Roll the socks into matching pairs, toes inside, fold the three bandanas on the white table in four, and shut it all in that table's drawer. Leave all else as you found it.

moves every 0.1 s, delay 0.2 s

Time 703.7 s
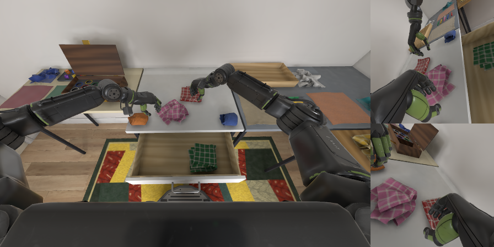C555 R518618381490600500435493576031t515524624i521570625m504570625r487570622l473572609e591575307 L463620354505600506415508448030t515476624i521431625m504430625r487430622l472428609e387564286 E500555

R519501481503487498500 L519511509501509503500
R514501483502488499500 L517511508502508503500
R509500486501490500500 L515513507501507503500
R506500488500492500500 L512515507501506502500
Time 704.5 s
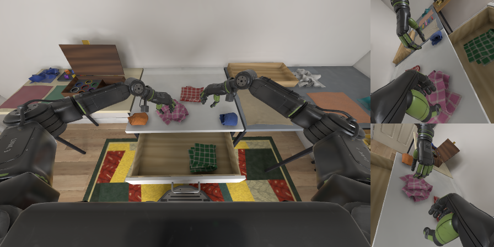C555 R531618368492600505413491549031t515524624i521570625m504570625r487570622l473572609e605574297 L477629362498600509404501471030t515476624i521431625m504430625r487430622l472428609e403569300 E500555

hold
hold
hold
hold
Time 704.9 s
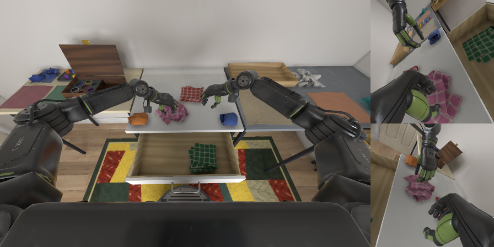C555 R532618366492600504412491546031t515524624i521570625m504570625r487570622l473572609e606574297 L479631363497600509404500473030t515476624i521431625m504430625r487430622l472428609e405570302 E500555

R499500499 L499501499
hold
R499501499
hold
hold
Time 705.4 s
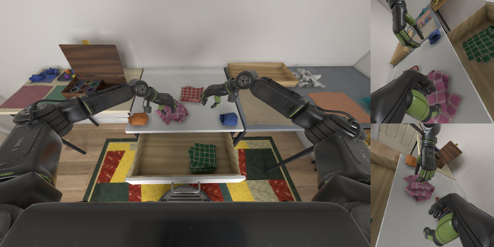C555 R532618366492600504412491546031t515524624i521570625m504570625r487570622l473572609e606574297 L479631363497600509404500473030t515476624i521431625m504430625r487430622l472428609e405570301 E500555

R492501499500498499500t500499500m500501500r500501500l500501500 L495498500500498499500
R484501499500496498500 L491497502499496498500
R479501499500496498500 L488496503499495498500
R478503499499496497500 L486496504499494498500
R475504498499494497500 L486495505499493497500
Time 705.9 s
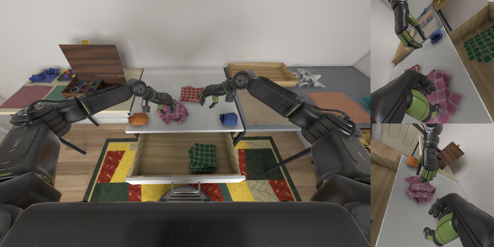C555 R528618366493600504410492544032t515524624i521570625m504570625r487571622l473572609e603575299 L477631364498600509405501470030t515476624i521431625m504430625r487430622l472428609e403570301 E500555

R472505498499493497500 L485496505499492497500
R470506498499493497500 L484497506499492497500e492495495
R469507499499493497500 L484498507499492497500
R469509498499493496500 L485498508499491497500
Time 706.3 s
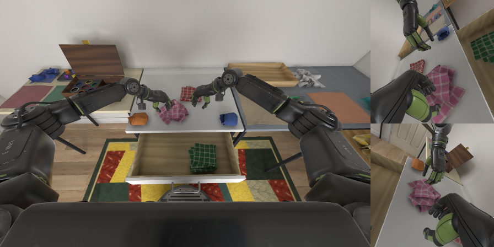C555 R518620366497600502407497536032t515523624i521570625m504571625r487571622l473573609e595575304 L471629366501600507408504460030t515476624i521431625m504430625r487430622l472428609e400569298 E500555

R470511498499494495500e469496514 L487500507500490497500
R472512498499494496500 L488500507500491498500
R474512498500494497500 L489501507500492498500
R477513497500495497500 L491500507500493498500
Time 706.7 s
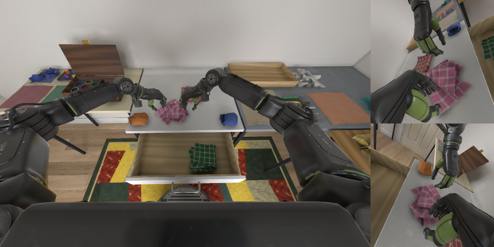C555 R505624365503600499404503527032t515523624i521570625m504571625r487571622l473573609e583575310 L465628370505600506415508448030t515476624i521431625m504430625r487430622l472428609e397568296 E500555

R481513498500496497500 L493500506500493499500
R484512498499496497500 L495500505500494499500
R486511498499497497500 L496500505500495499500
R492507498
